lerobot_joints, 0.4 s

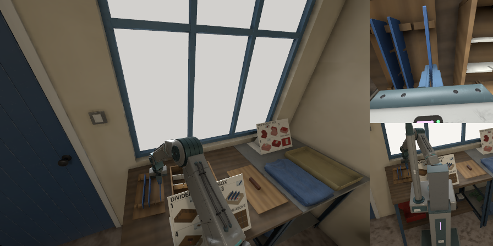R joints -21 55 15 82 -17 45 32, 578 300 882, 0 0 -100, 17 -98 0, 5. Torso joints 592. Base. Camera 15 148 1632, 88 -3 -47, -3 -100 0
{"j1.pos": -20.8, "j2.pos": 55.2, "j3.pos": 14.5, "j4.pos": 82.4, "j5.pos": -17.0, "j6.pos": 44.5, "j7.pos": 31.5, "grip.pos": 4, "t1.pos": 592.0, "forward.pos": 0.0, "left.pos": 0.0, "turn_left.pos": 0.0}

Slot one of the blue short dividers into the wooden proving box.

{"j1.pos": -12.5, "j2.pos": 48.7, "j3.pos": 15.9, "j4.pos": 87.6, "j5.pos": -16.6, "j6.pos": 45.9, "j7.pos": 26.0, "grip.pos": 0, "t1.pos": 592.1, "forward.pos": 0.0, "left.pos": 0.0, "turn_left.pos": 0.0}
